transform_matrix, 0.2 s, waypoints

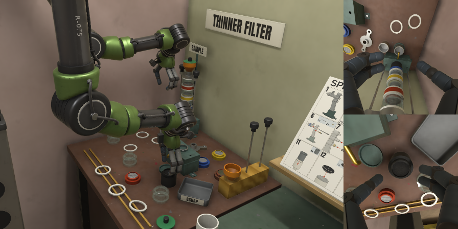R 418 -98 74, 0 0 -100, -17 -99 0, 63, tips 0 -41 140, 12 40 142, -12 40 142. L 588 209 245, 0 0 -100, -8 100 0, 55, tips 0 37 135, 12 -36 136, -12 -36 136. Base. Camera -112 -847 695, 52 74 -42, 83 -56 5
right matrix: 0.985 -0.170 0.001 0.418 -0.170 -0.985 0.001 -0.098 0.000 -0.001 -1.000 0.074; gripper: 0.063; thumb: 0.000 -0.041 0.140; index: 0.012 0.040 0.142; middle: -0.012 0.040 0.142
left matrix: -0.997 -0.083 0.001 0.588 -0.083 0.997 -0.003 0.209 0.000 -0.003 -1.000 0.245; gripper: 0.055; thumb: 0.000 0.037 0.135; index: 0.012 -0.036 0.136; middle: -0.012 -0.036 0.136
base: 0.000 0.000 0.000

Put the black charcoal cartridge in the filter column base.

right matrix: 0.985 -0.174 0.000 0.419 -0.174 -0.985 0.001 -0.098 0.000 -0.001 -1.000 0.073; gripper: 0.064
left matrix: -0.996 -0.088 -0.002 0.588 -0.088 0.996 -0.002 0.209 0.002 -0.002 -1.000 0.245; gripper: 0.056
